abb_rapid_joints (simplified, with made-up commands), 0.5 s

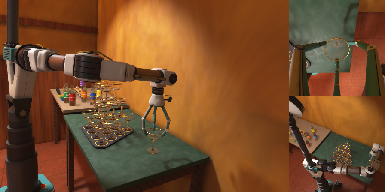R joints 100 89 -102 76 -89 84 -57, 431 -644 156, 0 0 -100, -73 -68 0, 80, tips 0 -46 199, 40 24 199, -41 23 199. Torso joints 320. Base. Camera -309 -1207 534, 74 65 -20, 67 -74 7
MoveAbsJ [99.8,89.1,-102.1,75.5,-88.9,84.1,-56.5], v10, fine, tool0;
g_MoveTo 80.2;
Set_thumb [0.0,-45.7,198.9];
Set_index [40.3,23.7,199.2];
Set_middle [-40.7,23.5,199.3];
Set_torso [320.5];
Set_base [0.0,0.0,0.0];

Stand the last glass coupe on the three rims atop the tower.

MoveAbsJ [105.1,87.7,-92.7,91.6,-89.2,99.2,-39.5], v300, fine, tool0;
g_MoveTo 65.3;
Set_thumb [0.0,-36.0,197.7];
Set_index [26.5,15.9,197.5];
Set_middle [-27.3,15.1,197.6];
Set_base [0.0,0.2,0.0];
